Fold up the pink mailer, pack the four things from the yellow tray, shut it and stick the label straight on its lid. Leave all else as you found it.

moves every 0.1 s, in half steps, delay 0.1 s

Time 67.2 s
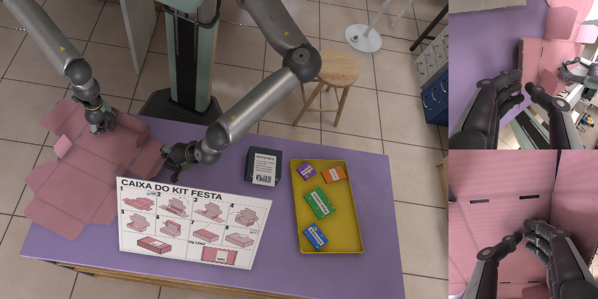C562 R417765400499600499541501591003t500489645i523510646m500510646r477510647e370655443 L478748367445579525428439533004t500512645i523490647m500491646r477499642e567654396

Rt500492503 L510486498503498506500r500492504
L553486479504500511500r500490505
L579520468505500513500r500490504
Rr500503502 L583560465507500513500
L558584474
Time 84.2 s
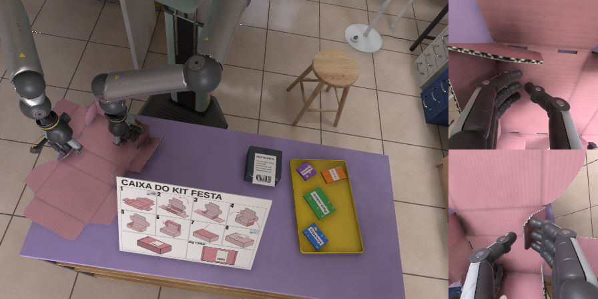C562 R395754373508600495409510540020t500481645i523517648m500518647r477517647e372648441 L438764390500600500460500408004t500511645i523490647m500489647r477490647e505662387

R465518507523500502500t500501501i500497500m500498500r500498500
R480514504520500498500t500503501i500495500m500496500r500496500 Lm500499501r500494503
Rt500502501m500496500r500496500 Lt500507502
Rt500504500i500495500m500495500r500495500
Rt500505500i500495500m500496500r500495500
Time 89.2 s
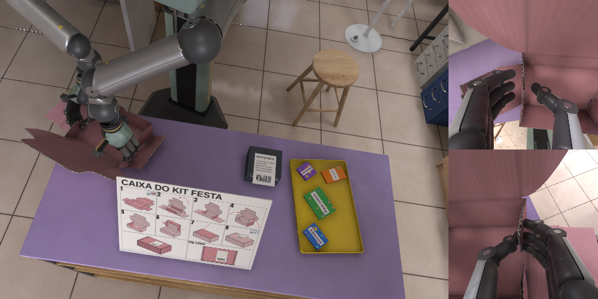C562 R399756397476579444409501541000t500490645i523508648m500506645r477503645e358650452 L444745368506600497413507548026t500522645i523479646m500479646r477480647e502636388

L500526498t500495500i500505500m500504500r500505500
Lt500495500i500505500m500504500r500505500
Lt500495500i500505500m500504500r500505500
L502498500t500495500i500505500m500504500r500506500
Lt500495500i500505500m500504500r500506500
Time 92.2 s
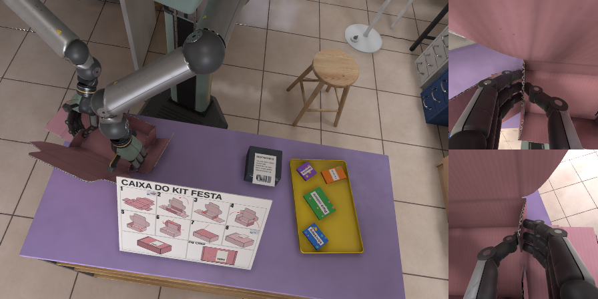C562 R403756388481580442405501532000t500490645i523508647m500506645r477504645e360649450 L451752363507600500408507539000t500508645i523492646m500493646r477495647e505641387

R500504500i500501500 L500498502
Rm500501500r500501500
Rt500500499i500501500m500501500r500501500
Rt500498500i500503500m500503500r500503500
R500500502t500493499i500509499m500508500r500509500
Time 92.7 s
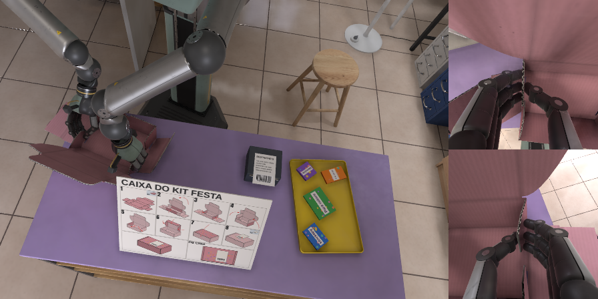C562 R403756387482579442405501531002t500488645i523510648m500507646r477505645e360649450 L451752362507600500408507538000t500508645i523492647m500493646r477495647e505641387

Rt500489500i500511499m500511501r500514501
Rt500488500i500511499m500513501r500515501
Rt500492501m500509501
Rt500496500r500505501
Ri500501500
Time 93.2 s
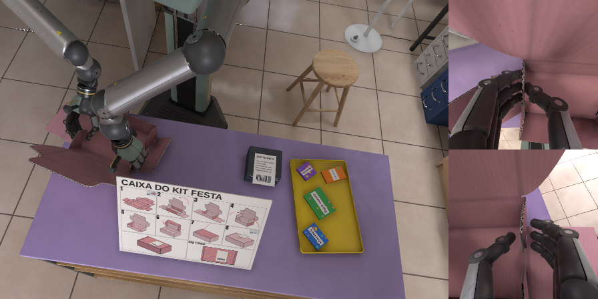C562 R403756387482580442405501531027t500477645i523522647m500521647r477521646e360649450 L451752362507600500408507538000t500508645i523491647m500493646r477496647e505641387

hold
hold
R500496502
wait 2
R503492504t500498500i500502500m500502500r500502500 Li500516493r500515493
R507472513t500495500i500505500m500506500r500506500
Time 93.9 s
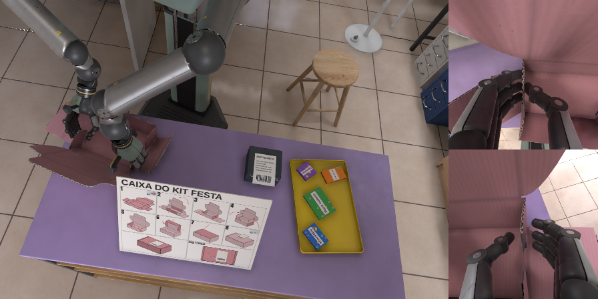C562 R403756387482580442405501531030t500475645i523523647m500523647r477523647e360649450 L451752362508600500408507538000t500508645i523491647m500493646r477496647e505641387

R508452521t500492500i500509500m500509500r500509500
R511444524t500492500i500508500m500509500r500508500
R509446525502504498500t500499500i500501500m500501500r500501500e502460502
R495460525518522488500t500498500i500501500m500501500r500501500e504466499
R480476522539542478500t500495500i500504500m500503500r500504500 L502500502496500501500
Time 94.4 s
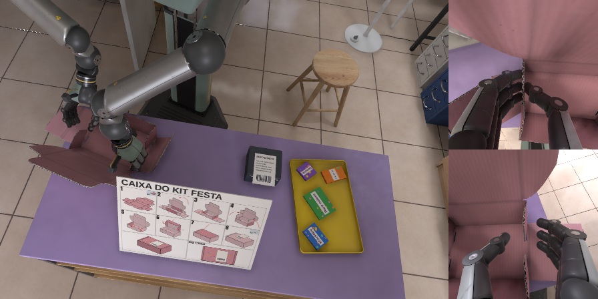C562 R405745392482580442405502532046t500468645i523531647m500531647r477531647e359642451 L451752363508600500408507538000t500508645i523492647m500493646r477496647e505641387

R472484522548552474500t500492500i500508500m500508500r500508500 L503502507487500505500
R470486522548554472500t500489500i500510500m500510500r500510500 L507502515477500509500
R468484523544554465500t500488500i500511500m500512500r500511500 L510504518470500512500
R468486525539552460500t500487500i500512500m500512500r500512500 L510506520468500514500
R466488525534552457500t500487500i500512500m500512500r500512500 L508508521468500514500
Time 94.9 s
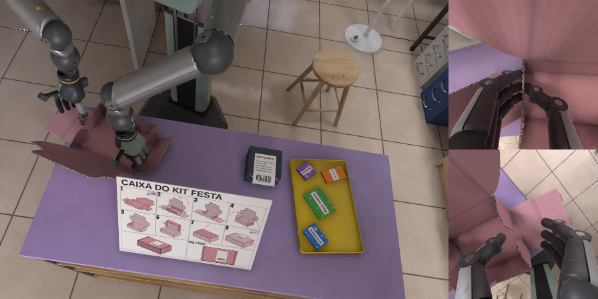C562 R397740399492599488434503575068t500457645i523542647m500542647r477542647e354639456 L453752365501599483407507537000t500508645i523492647m500493646r477496646e513640385

R466490525530552453500t500488500i500512500m500512500r500512500 L506510519470500512500
R464496523525552450500t500488500i500512500m500511500r500512500 L508512519470500512500
R461504522521552449500t500487500i500511500m500511500r500512500 L508514519468500514500e516528497
R461512520516554446500t500488500i500511500m500511500r500511500 L507512517472500514500e517540495
R463516519510552447500t500487499i500511499m500512499r500511499 L507510513478500510500i500516491r500514493e505532495
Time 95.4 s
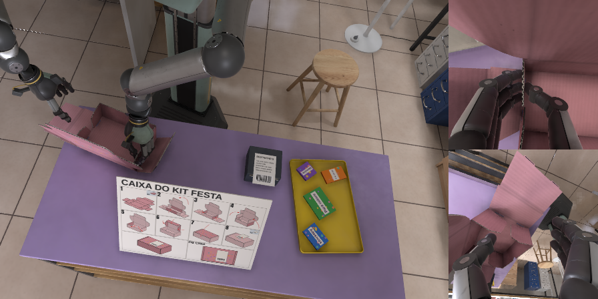C562 R389739405532595506474502597100t500441645i523559647m500558647r477559647e344646468 L454755369491591459407507535000t500508645i523492647m500493646r477496646e517642385

R461518522502552447500t500488500i500511500m500509500r500511500 L506508509483500507500e500522498
R463518521496552446500t500494501m500508500r500508500 L503506506487500505500
R464518523491552445500t500497501i500505500m500505500r500504500 L503504504
R465516521488548449500t500497500 L502502502
R480510514492530469500t500497499
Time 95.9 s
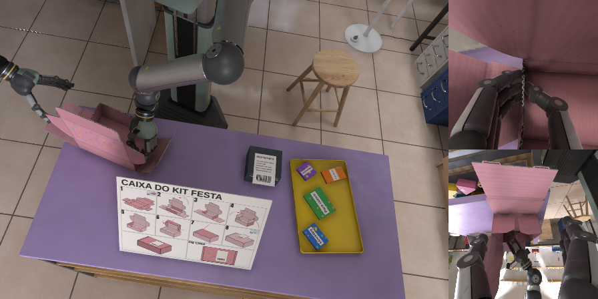C562 R379744411574563477529501596126t500427646i523574647m500574647r477574647e331666501 L455756371486584447406506534000t500508645i523492647m500493646r477495646e518647385

R497502505
R506498499
hold
hold
hold
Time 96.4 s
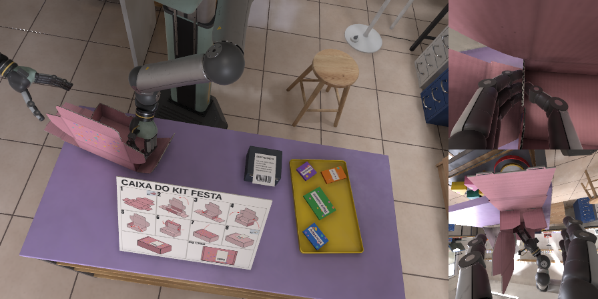C562 R377744412577556469538500593126t500425645i523574647m500574647r477574647e331667504 L455756371486584447406506534000t500508645i523492646m500493646r477495646e518647385

R501498504
hold
hold
hold
R502498502500502500500t500498499i500501499m500502499r500502499
Rt500491495i500509495m500509495r500509495
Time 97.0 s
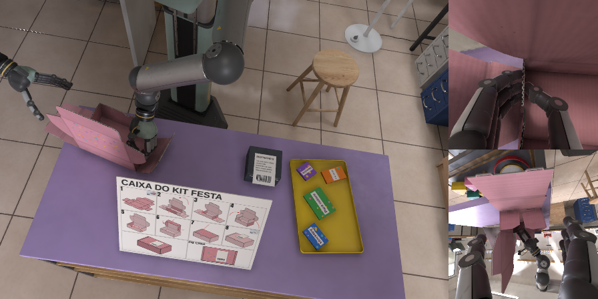C562 R377744412577556469538500593126t500425645i523574647m500574647r477574647e331667505 L455756371486584447406506534000t500508645i523492646m500493646r477495646e518647385

Rt500482488i500519489m500519489r500519489
Rt500477483i500524485m500523485r500524485
Rt500480484i500520486m500520486r500520486
Rr500512491
hold
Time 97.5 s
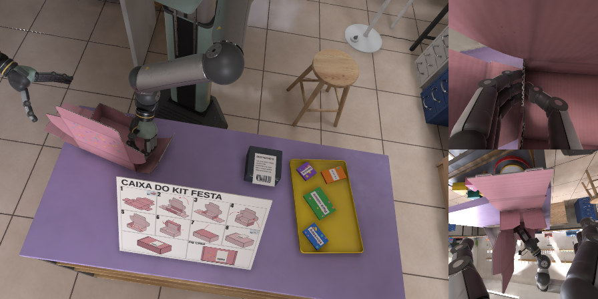C562 R377744412577556468538500592126t500402629i523599631m500599631r477599631e331667505 L455756371486584447406506534000t500508645i523492646m500493646r477495646e518647385

hold
hold
R532522486500498500500
R560546472500496498500
R571554468
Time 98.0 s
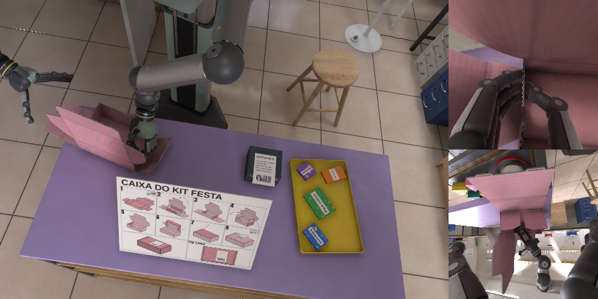C562 R381748410577555469537500593126t500398625i523602629m500602629r477602629e333671501 L455756371486584447406506534000t500508645i523492646m500493646r477495646e518647385

R573548465498498498500
R579532468e522528455
R584520469
R567508477
R544502485
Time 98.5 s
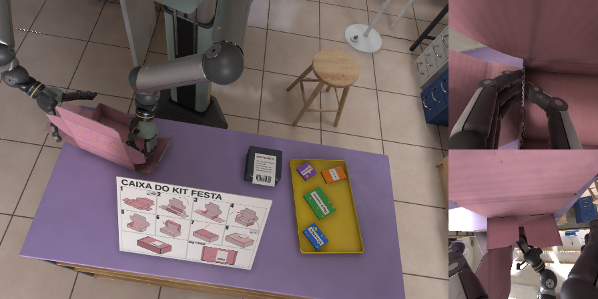C562 R400757401579554470536500593126t500398625i523602629m500602629r477602629e337678491 L455756371486584447406506534000t500508645i523492646m500493646r477495646e517647385

R538500486
R533500490
R523500493
hold
hold
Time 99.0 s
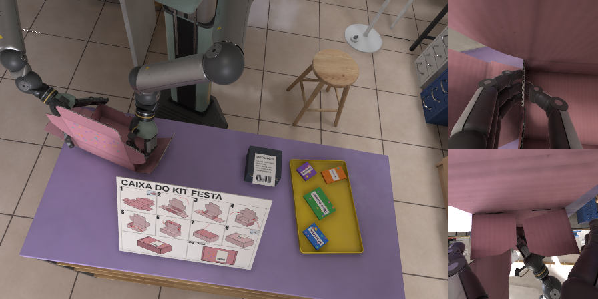C562 R409758398578554470536500593126t500398625i523602629m500602629r477602629e340680487 L455756371486584447406506534000t500508645i523492646m500493646r477495646e517647385

hold
R503500504t500504504i500496503m500496503r500496503
R505504505t500507507i500492505m500492505r500492505
Rt500510509i500489507m500489507r500489507
Rt500512509i500488507m500488507r500488507
Rt500506505i500488508m500489508r500503498
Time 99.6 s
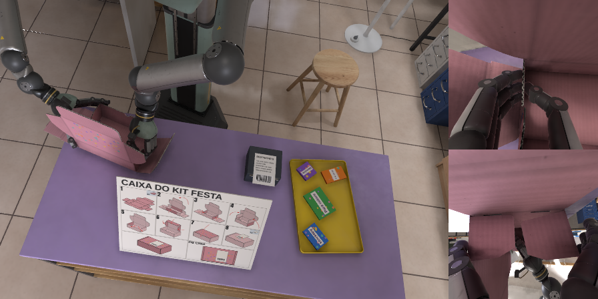C562 R409759398578554470536500593126t500403630i523595633m500595633r477595633e340681487 L455756371486584447406506534000t500508645i523492646m500493646r477495646e517647385

R502500500t500501500i500490507m500490507
R502500498t500499499i500490507m500489507
Ri500495503m500498500
R501498496i500495503m500500499
R501498496t500505503i500498500m500496501r500498501
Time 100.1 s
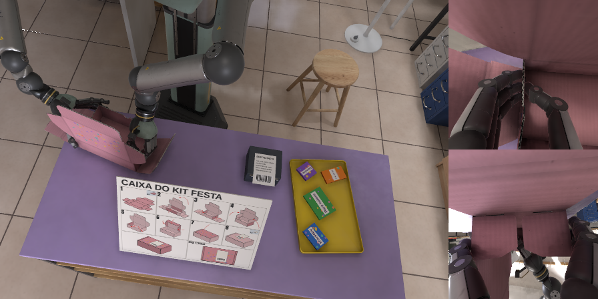C562 R409759398578554470536500593126t500406633i523580643m500583642r477598632e340681487 L455756370486584447406506534000t500508645i523492646m500493646r477495646e517647385

R501498496m500495503r500498502
Rt500506504i500498501r500498502
R502498498i500497502r500498502
Rt500504503i500496502m500496502
Rt500504502i500495502m500496502r500498501
